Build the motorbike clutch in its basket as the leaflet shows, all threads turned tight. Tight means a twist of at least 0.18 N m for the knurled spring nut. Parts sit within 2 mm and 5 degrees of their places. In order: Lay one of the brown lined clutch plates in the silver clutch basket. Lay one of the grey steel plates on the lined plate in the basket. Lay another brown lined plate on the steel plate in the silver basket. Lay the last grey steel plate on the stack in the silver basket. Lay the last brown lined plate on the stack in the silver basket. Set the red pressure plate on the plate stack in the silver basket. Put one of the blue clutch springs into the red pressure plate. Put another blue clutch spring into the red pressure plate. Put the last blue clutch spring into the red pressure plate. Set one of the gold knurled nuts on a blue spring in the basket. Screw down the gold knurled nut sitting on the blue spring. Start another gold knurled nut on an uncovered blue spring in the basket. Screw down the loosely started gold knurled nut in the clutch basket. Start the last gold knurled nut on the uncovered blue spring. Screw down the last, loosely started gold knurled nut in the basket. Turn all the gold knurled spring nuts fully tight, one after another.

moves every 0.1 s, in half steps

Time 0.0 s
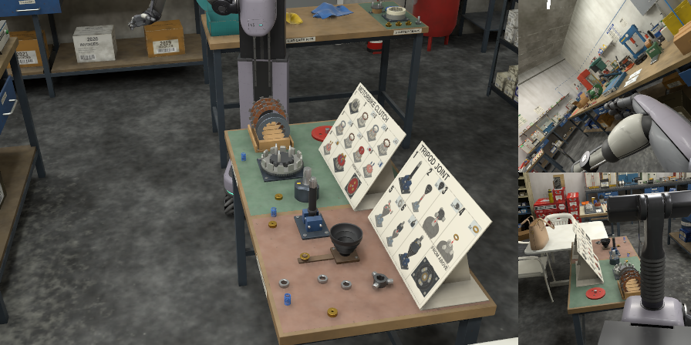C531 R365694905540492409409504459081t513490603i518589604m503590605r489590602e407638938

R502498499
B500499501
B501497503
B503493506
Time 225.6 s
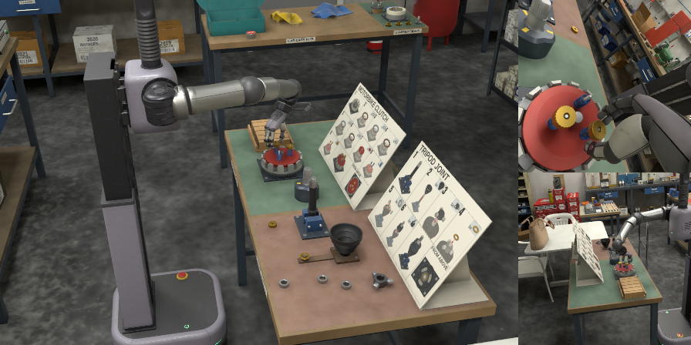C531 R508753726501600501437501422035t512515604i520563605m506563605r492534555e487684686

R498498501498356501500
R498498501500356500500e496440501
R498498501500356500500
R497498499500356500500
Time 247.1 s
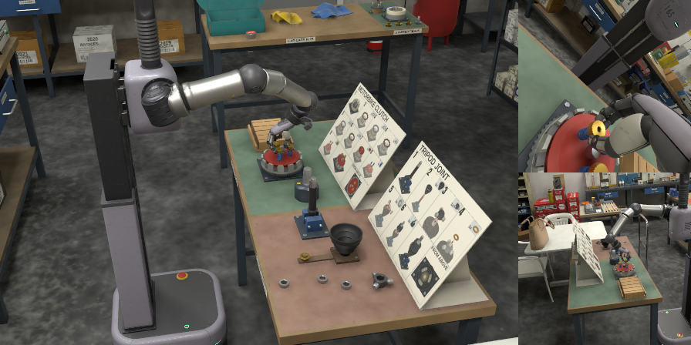C531 R511752713500600500400500501018t512524604i520555605m505554605r491536547e489670674

hold
Rt503522492i498487496m500489495
R500500500500506500500t503523492
R500500500500544500500
R500500500500590500500i498486495
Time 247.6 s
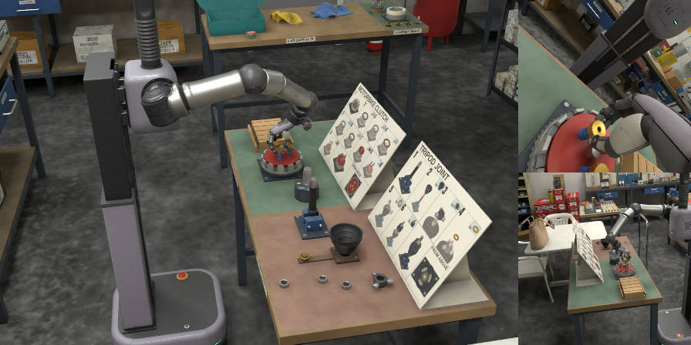C531 R511752713499600500400500507017t511524604i520554605m505554605r491537547e489669673

R500500500499624498500t504523491e500456422
R500500500500640500500
R500500500500646500500
R498500501501648502500
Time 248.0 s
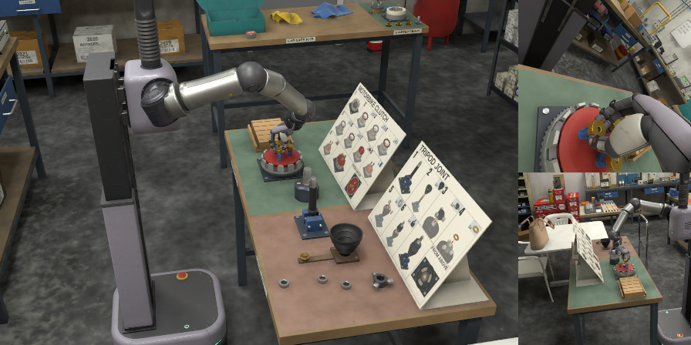C531 R511752713500600500429500571017t511525604i520554605m505554605r491537547e488662660

R498500501501648502500
R498500501501648502500
R498500501500646500500
R498500501500646500500t506524492
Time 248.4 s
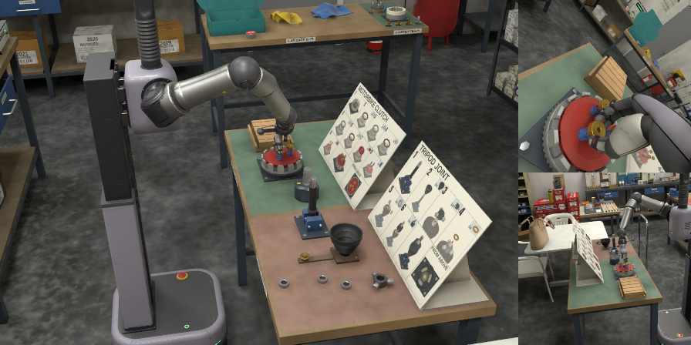C531 R511752713499600501505499600017t511524604i520554605m505553605r491537547e484654649

R498500501500646500500e492490484
R498500501498646501500e503504501
R498500501498646501500
R498500501498646501500
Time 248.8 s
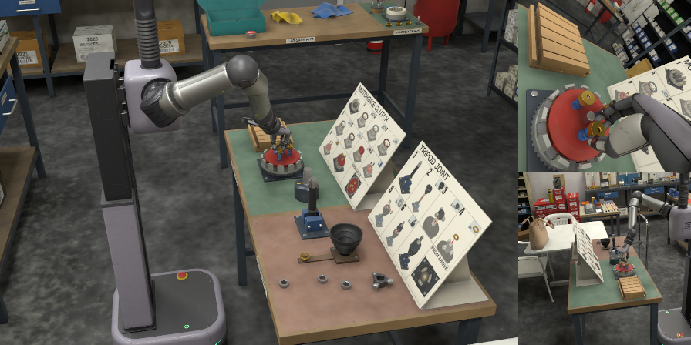C531 R511752713499600501577500564017t512524605i520553605m505553605r491537547e484652649

R498500501497646499500
R499500503497646499500e517528589
R499500503497646499500
R499500503499646498500
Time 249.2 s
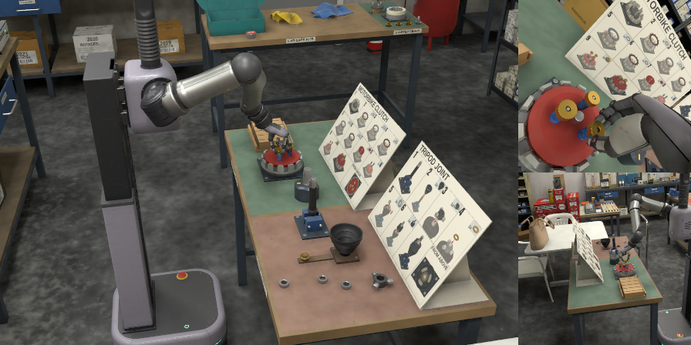C531 R511752713500600501599500488017t512523605i520553605m505552604r491537547e486656661

R499500503499646498500
R499502504499646498500
R499502504500646500500
R501500504500646500500
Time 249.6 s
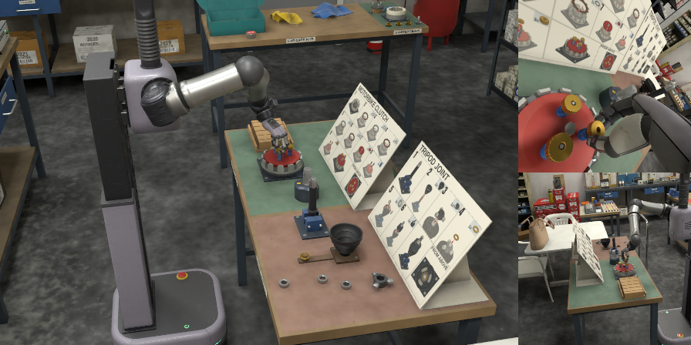C531 R510752713501600500558500419017t512523605i520553605m505552604r491537547e488663673

R501500504500646500500
R501500504500646500500
R501502504500646500500
R503502501500646500500
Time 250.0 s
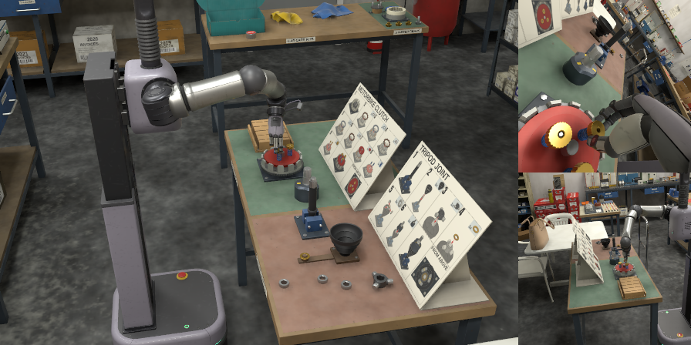C531 R510752713501600500481500402017t512523605i520553605m505552605r491537547e489673678

R503502501500648500500
R503502501500648500500
R502502499500648500500
R502502499500648500500
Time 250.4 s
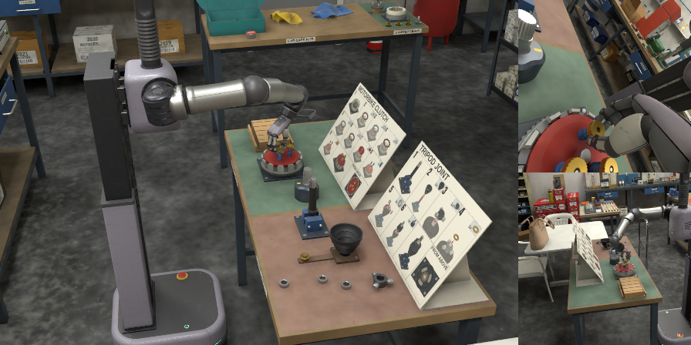C531 R510752714500600499421500439017t512524605i520553605m505552605r491537547e490680674

R502502499500648500500t505525490m500492496
R502500499500640500500
R502500499500602500500
R502500499500558500500
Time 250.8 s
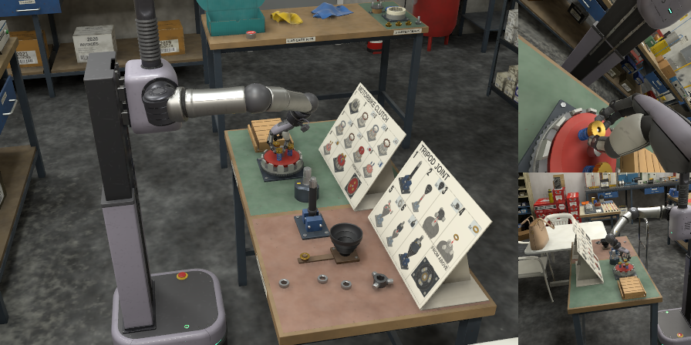C531 R510752713499600499401500514017t511524605i520553605m505553604r491537547e492680660

hold
hold
hold
R500500500501502497500
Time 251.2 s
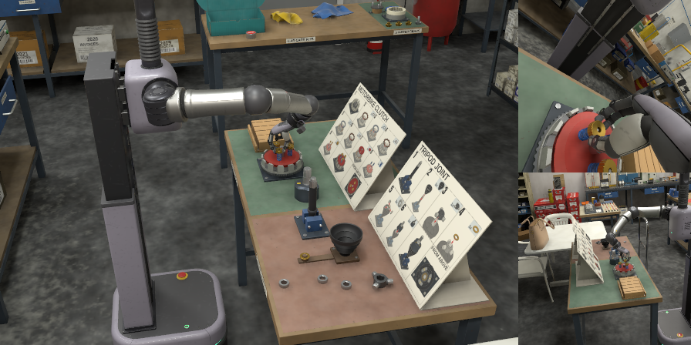C531 R511752713499600499405499530017t511524604i520554605m505553605r491537547e492679658

Rt507524491i497486495m500490496
hold
hold
Rt503513497i499493498m500495499
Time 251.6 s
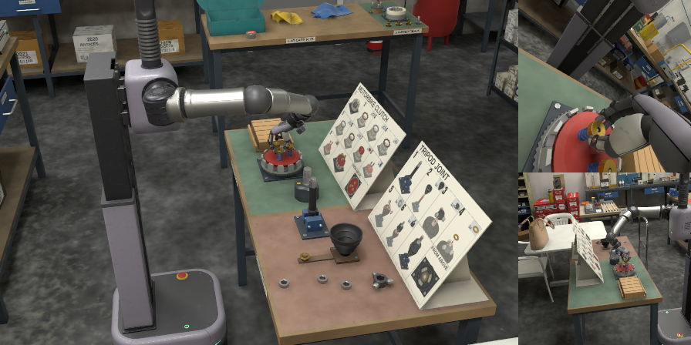C531 R510752714499600499405499531017t512524604i519554605m505553605r491537547e492679657

Rt499500500i501500500m500501500
Rt499499500i501501500m500502500
Rt499498500i501503500m500503500
Rt500497500i500504500m500504500
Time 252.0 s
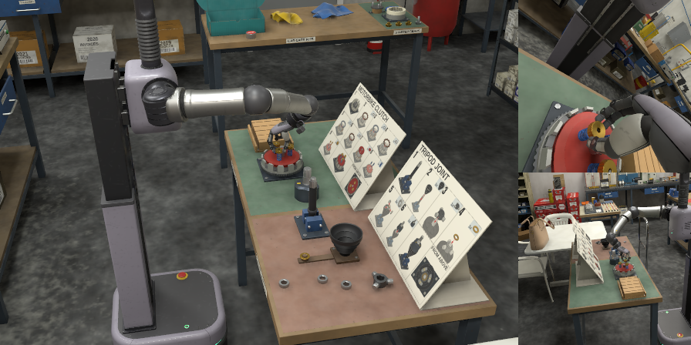C531 R510752713499600499405499531022t511522605i520556605m505555605r491537547e492679657

Rt500492499i500508500m500508500r500499502
Rt501494500i500506500m500508500r500499504
Rm501505500r500499504
Rt501499500r500499505
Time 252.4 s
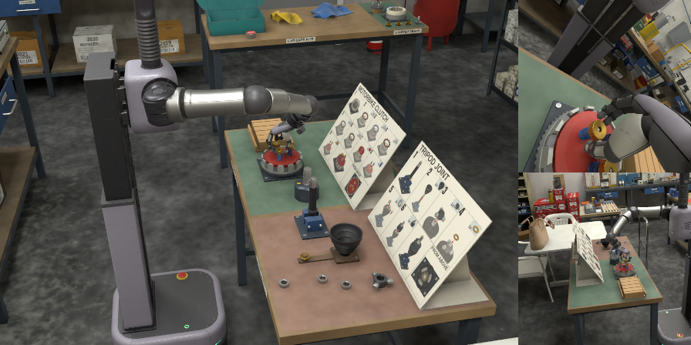C531 R511752713499600500405500531035t512516604i520563605m505563605r491536550e492679657

hold
Rr501499504
hold
R498500501500476500500
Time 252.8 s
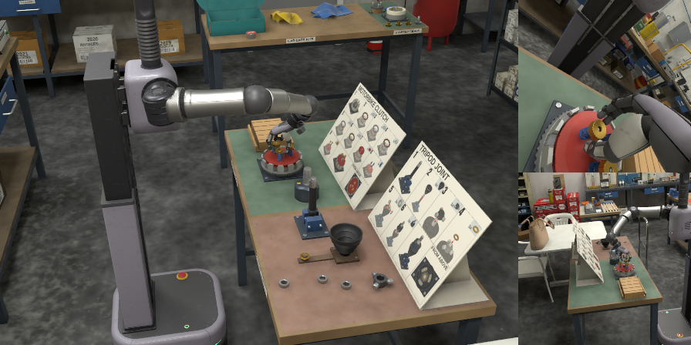C531 R511752713500600500405500531036t512515604i520563605m506563605r492534555e492679657

R498500501500432500500
R498500501500392500500
R497498503500368500500
R497498503500360500500
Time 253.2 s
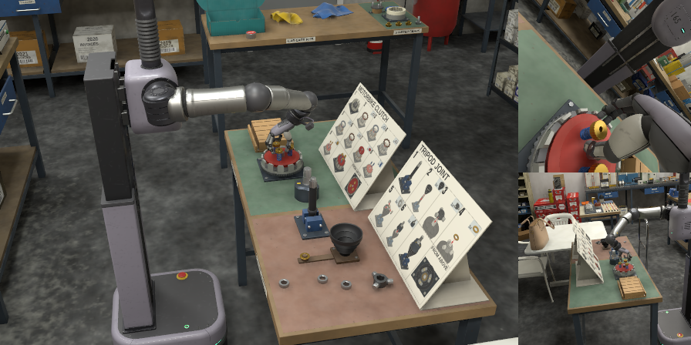C531 R511753713500600500401500483036t512515604i520563605m506563605r492534555e491681667

R496496501498356501500
R498496501497356499500
R498496501497356499500
R499498503500356500500
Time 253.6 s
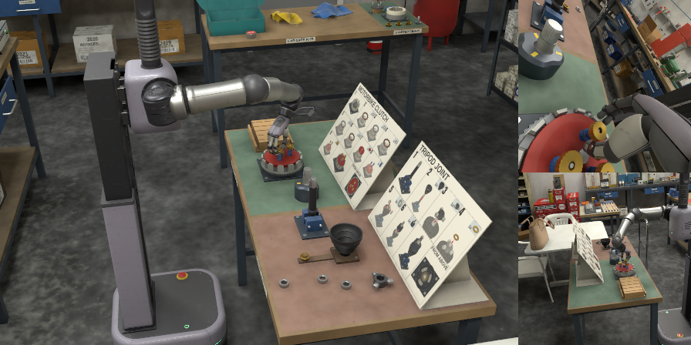C531 R511752713501600500436500423036t512515604i520563605m506563605r492534555e490678676

R498498501500356500500
R498498501500356500500
R498498501498356501500
R498498501498356501500
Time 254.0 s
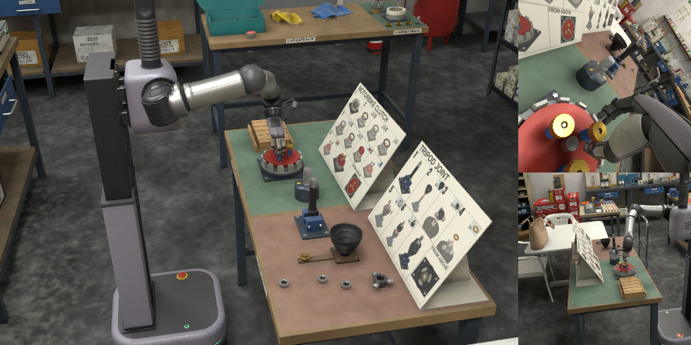C531 R511752713501600500522500402036t512515604i520563605m506563605r492534555e489669675

R498498501498356501500
R496498501500356500500
R496498501500356500500
R496498499500356500500
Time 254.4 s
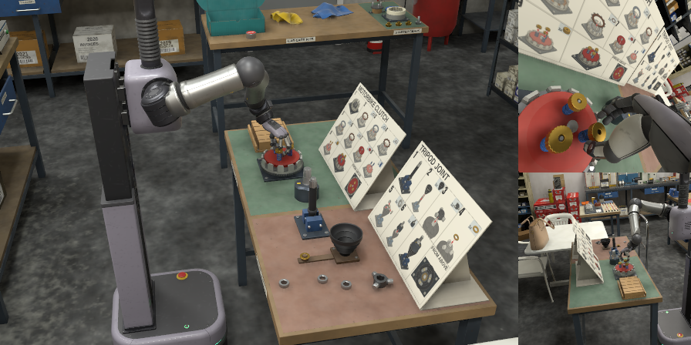C531 R511752713500600501586500449036t512515604i520563605m506563605r492534555e488661667

R496498499500356500500
R494498502500356500500
R494498502500356500500
R496498501500356500500
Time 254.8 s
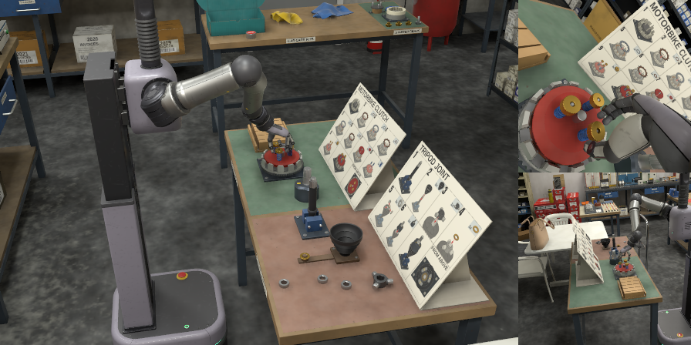C531 R511752713500600501599500517036t512515604i520563605m506563605r492534555e485655654

R496498501500356500500
R496498501500356500500
R496498501502354499500
R497498499500354500500
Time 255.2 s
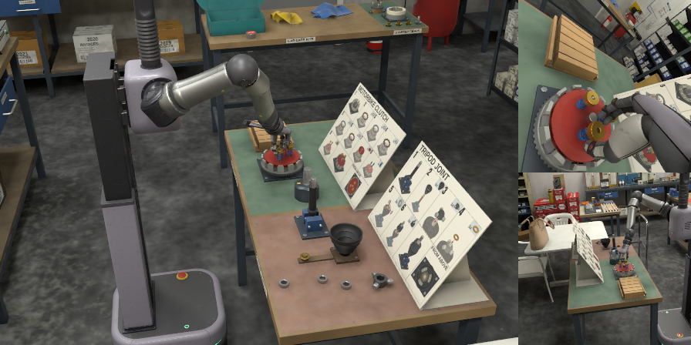C531 R511752714500600500547500588036t512515604i520563605m506563605r492534555e483652648

R497498497500356500500
R497498497498356501500e521534546
R495500497498356501500
R496498499499356503500
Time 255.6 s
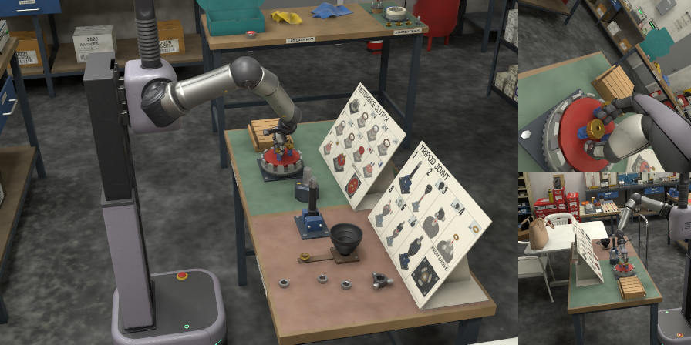C531 R511752714501600500468500595036t512515604i520563605m506563605r492534555e486656654

R496498499499356503500e522558579
R496498499499356503500
R496498501498356501500
R496498501499380503500
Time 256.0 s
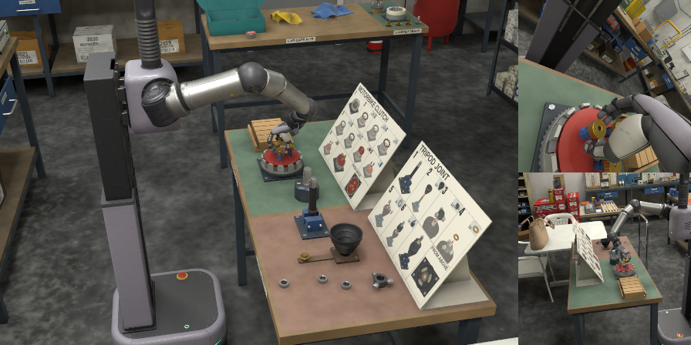C531 R511753713500600500409500541036t512515604i520563605m506563605r492534555e489666667

R496496501499424503500
hold
hold
hold
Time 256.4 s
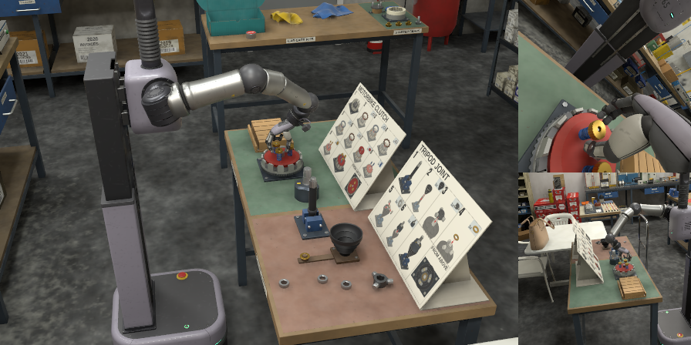C531 R511752713499600499400499509036t512515604i520563605m506563605r492534555e489669673

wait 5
R496500501
hold
hold
R498498501
hold
Rt500504500i500496500m500496500
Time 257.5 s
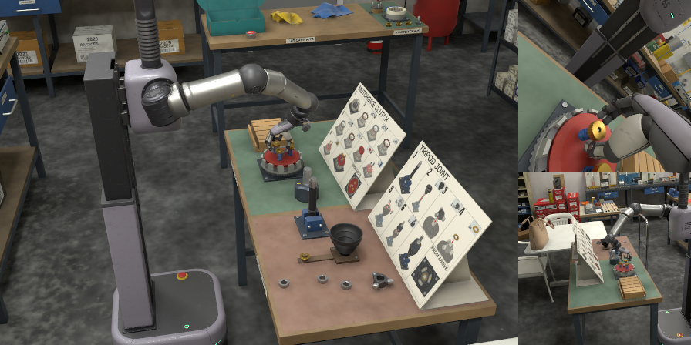C531 R510752713499600499400499509036t512515604i520563605m506563605r492534555e489669673

Rt500505500m500495500
Ri500496500
Rt500504500i500496500m500495500
Rt500504500i500496500m500495500
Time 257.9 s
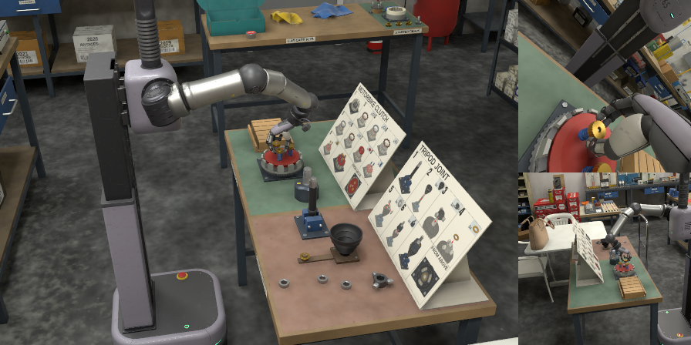C531 R510752713499600499400499509025t512521604i520558605m506557605r492534555e489669673

Rt500504500i500496500m500495500
Rt500504500i500496500m499500500
Rt500499500i500495500m500501500
Rt500504499i499499500m500497499
Rt501513496i499495498m500492497r500500498
R498500501500508500500t501515496
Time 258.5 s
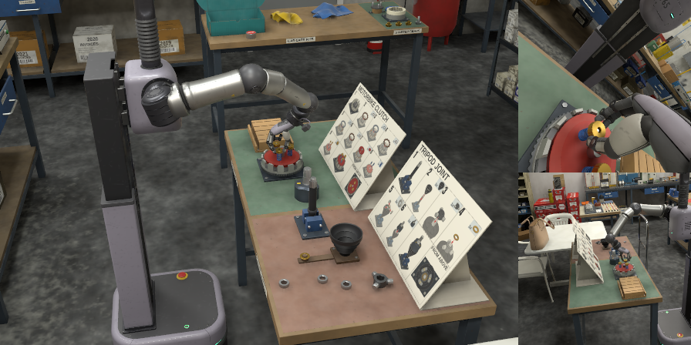C531 R510752713499600499400499509020t512523604i520555605m505555605r492534555e489669673

R498500501499546498500t502516495i499493497m500492497r500500497
R498498501499590498500t502516495i499493498
R498498501502624499500r500500498e495450422
R498498501502638499500m499492497r500500498
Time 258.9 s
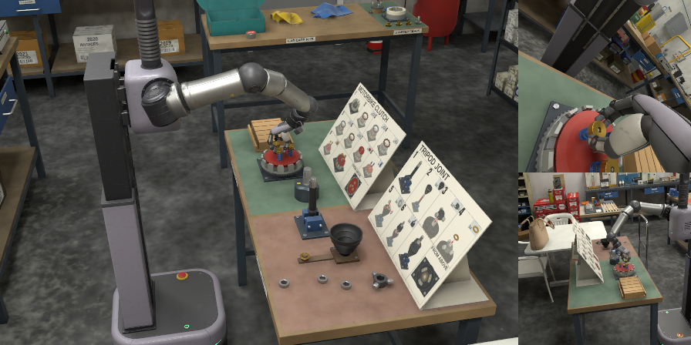C531 R510752713500600499411500546018t513524604i520554605m506555605r492534552e489665666

R498498501500644500500r499500498
R498498501500646500500
R498498501501648502500t502518494i498492498m500491497r500500498
R498498501500646500500t502521493i498491497m500490496r500501498
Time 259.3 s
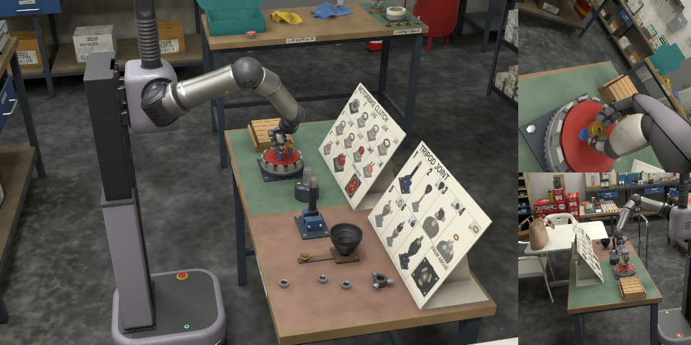C531 R510752713500600500463500593018t513524604i520554605m505555605r491534550e486656654

R500498500500646500500t502523492i498490497m500489496
R500498500500646500500r500501498
R500498500500646500500e498504480
R499498498497646499500i499491497r500501499
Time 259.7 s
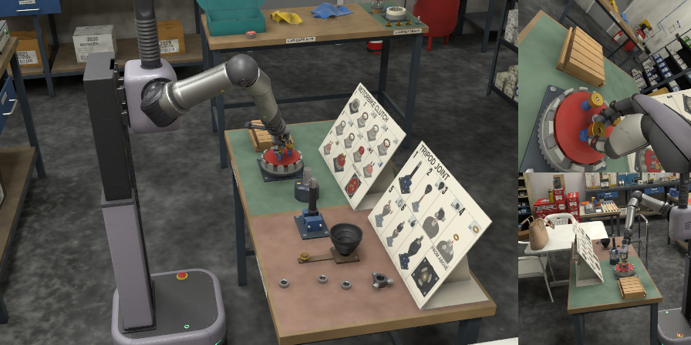C531 R510752714499600501552499585018t512523604i519553605m506554605r492535548e483652648

R499500498497646499500
R499500498497646499500e517520560
R499498498497646499500
R499498498497646499500
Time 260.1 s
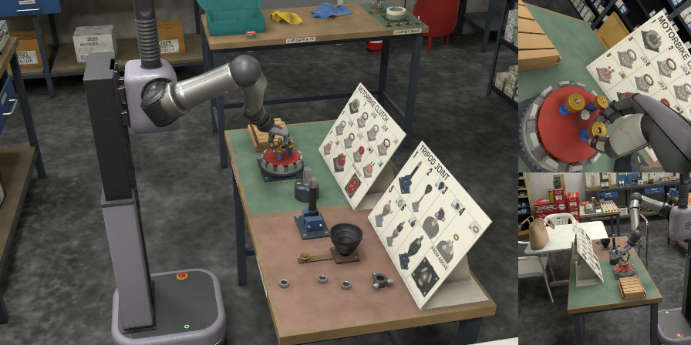C531 R510752714499600501595500530018t512524604i520553605m506555605r491536547e486655655

R499498498497646499500e513536586
R497500499497646499500
R497500499499646498500
R497500499500646500500t504523491
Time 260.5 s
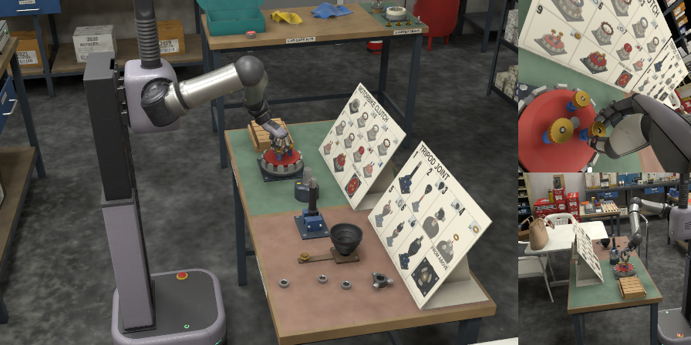C531 R511752714500600501581500442018t512524604i520553605m506554605r491536547e488661668

R497498499498646501500
R497498499498646501500
R496498499498646501500
R497498499500646500500
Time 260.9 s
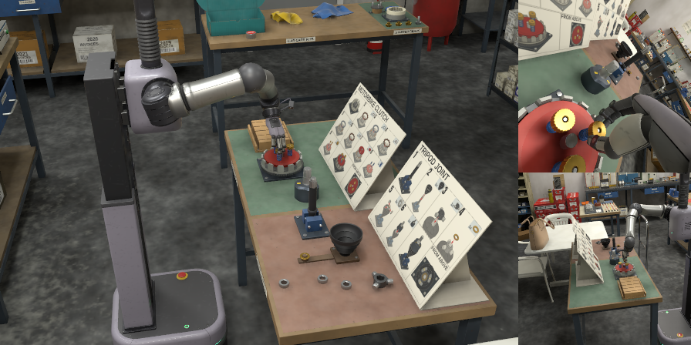C531 R511753713501600500512500401018t513524604i520553605m506555605r491536547e489670676

R498498501500646500500
R498500501500646500500
R498500501500646500500
R498498501500646500500
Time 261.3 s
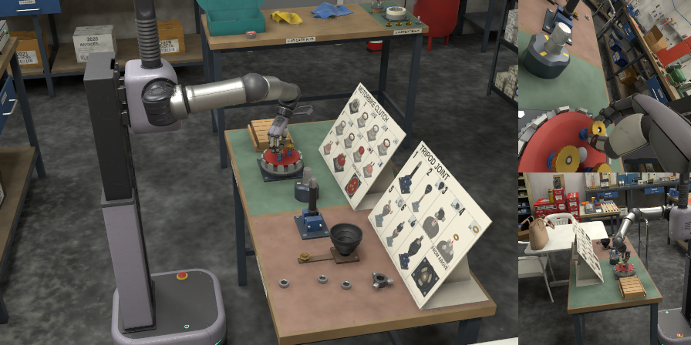C531 R511753713500600500435500424018t513524604i520553605m506555605r491536547e490679676

R498498501500646500500t502519494i498492498m499490496
R498498501500646500500t502517495i499493498m499491497r500500499
R498498501500646500500t501515495i499494498m499492497
R498498501501638502500t501517495i499493498
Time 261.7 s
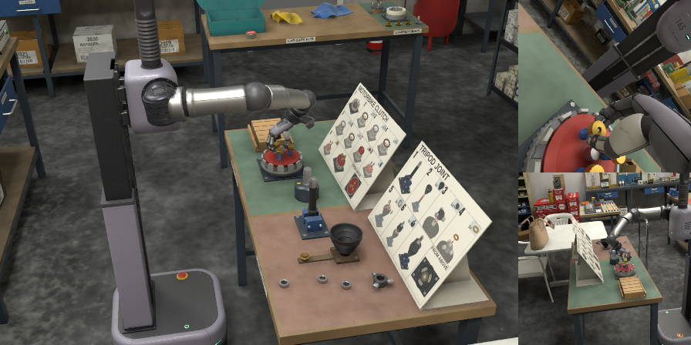C531 R510753713501600500400501495018t513524604i520554605m505555605r491536547e492681665

R498498501499600503500t502519493i498492497m500490496
R498498501499556503500t502521493i498491497
Rt502522492i498490497m500488495
R498498501500508500500
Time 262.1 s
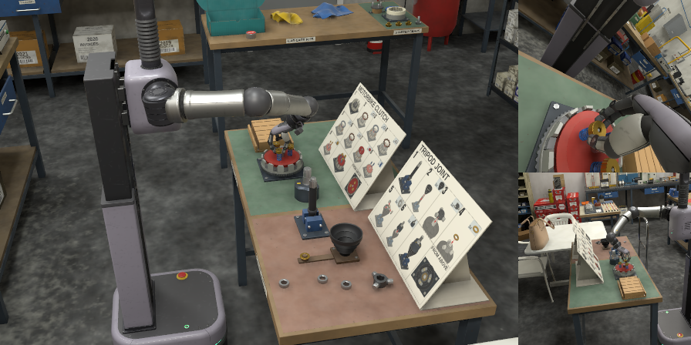C531 R510753713499600499407500538018t513524604i520554605m505555605r491536546e492680655

R498498501t501516495i499494498m499492497
Rt501515495
hold
Rt501508498i500497499m500496498
Rt500500501i500499500m501500500
Rt500499500i500501500m501501500
Rt500498500i500503500m500503500
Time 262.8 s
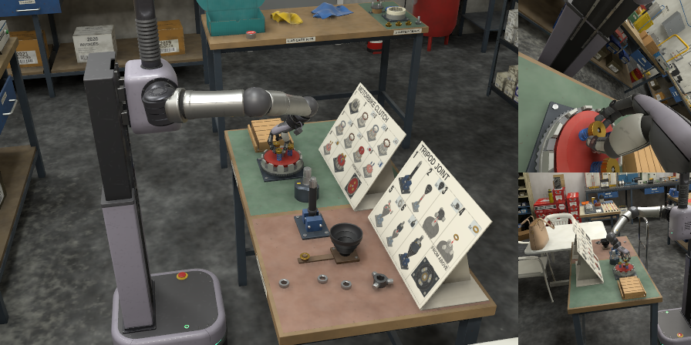C531 R510752713499600500408499539021t513522605i520555605m505556605r491536546e492680655

Rt500497499i500504500m500504500
Rt500493500i500507500m500507500r500499502
Rt500494500r500498505
Rr500498506
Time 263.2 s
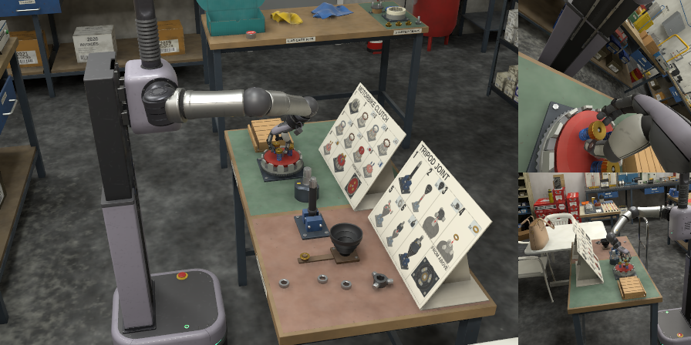C531 R510753713499600500408499539033t513517604i520561605m505562605r491535548e492680655

Ri500502500m500501500r500498505
Rr500500504
Rr500500503
hold
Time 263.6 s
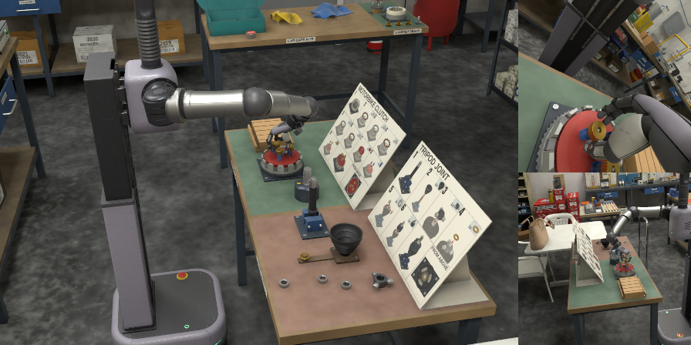C531 R510753713499600500408499539036t513515604i520563605m505563605r492534554e492680655

R498498501500474500500
R498500501499430498500
R499500503499390498500
R497500503500368500500
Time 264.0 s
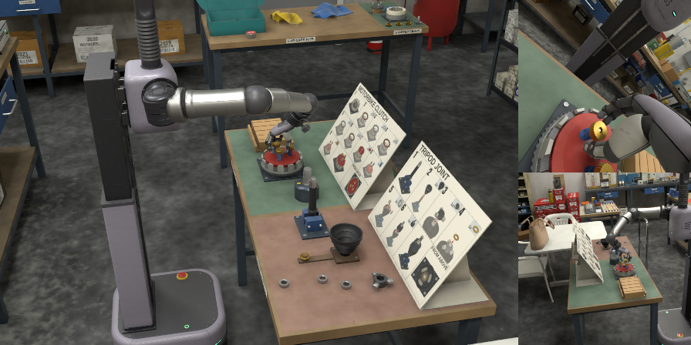C531 R511753713500600500401500510036t513515604i520563605m505563605r492534555e492681661

R497498503498358501500
R496496501498356501500
R498496501498354501500
R498496501498354501500
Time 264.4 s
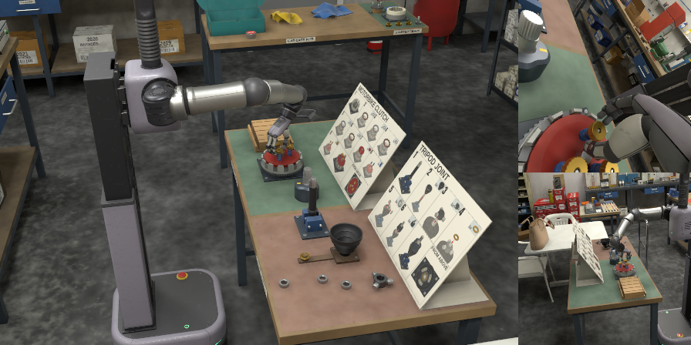C531 R510753713501600500424500436036t513515604i520563605m505563605r492534555e490680674

R499498503500354500500
R499498503500354500500
R498498501500354500500
R498498501498354501500
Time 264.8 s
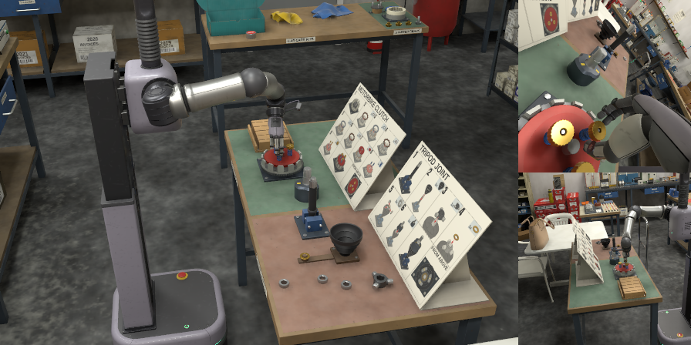C531 R511753713501600500495500400036t513515604i520563605m505563605r492534555e489673676

R498498501498354501500
R498498501498354501500
R498498501500354500500
R496498501500354500500
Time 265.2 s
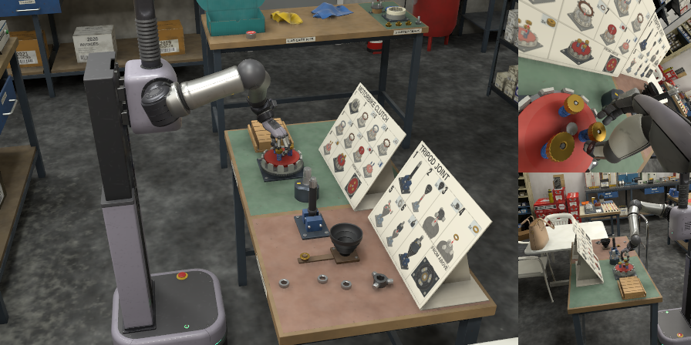C531 R511753713501600500577500436036t513515604i520563605m505563605r492534555e488664670

R496498501500354500500
R494498502500354500500
R494498502500354500500
R494498502500354500500
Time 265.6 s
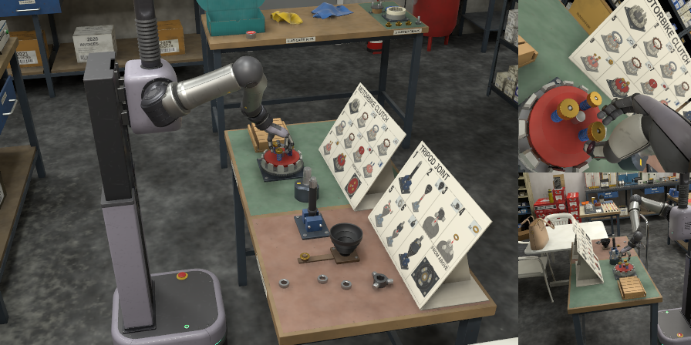C531 R511753714500600501599500513036t513515604i520563605m505563605r492534555e486657657

R496498499500354500500
R496498499500354500500
R496498501500352500500
R498498501502352499500
